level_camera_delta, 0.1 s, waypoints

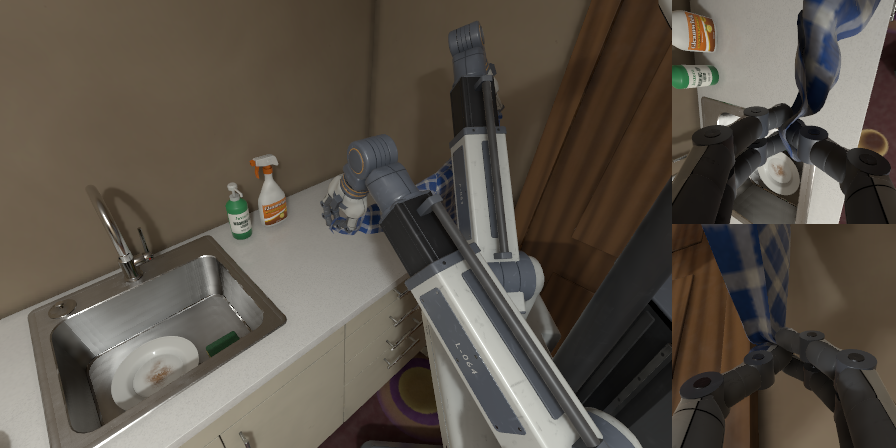R 420 318 936, 54 77 34, -48 -6 88, 0, tips 0 -3 142, 12 2 146, -12 4 146. L -6 459 632, -26 86 44, 59 51 -63, 0, tips 0 7 144, 12 -2 146, -12 -2 146. Camera 1675, 0 60 80, 100 1 0

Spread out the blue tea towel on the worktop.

R528553479492488518500t500523484i500477486m500475485 L501508486500500500501t500470479i500525484m500525485
